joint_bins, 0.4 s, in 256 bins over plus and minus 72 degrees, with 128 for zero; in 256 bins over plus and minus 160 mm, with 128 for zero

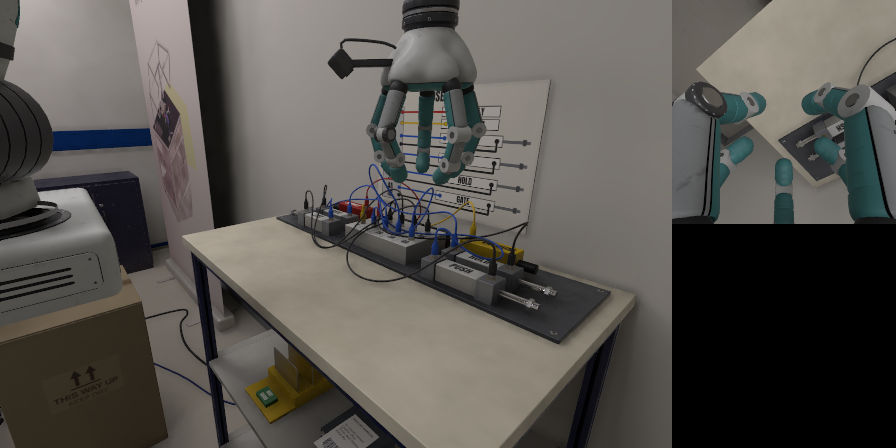R joints 33 13 102 1 65 -34, 483 -273 258, 2 1 -100, 100 1 2, 60, tips 0 -38 146, 36 -12 146, 22 31 146, -23 31 147, -36 -12 147. Torso joints 720. Base. Camera 130 -552 324, 59 75 -30, 79 -62 -1

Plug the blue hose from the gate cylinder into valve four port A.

135 126 131 128 128 121 97 128 128 128 128 128 128 128 128 128 128 128 128 128 128 128 128 128 128 128
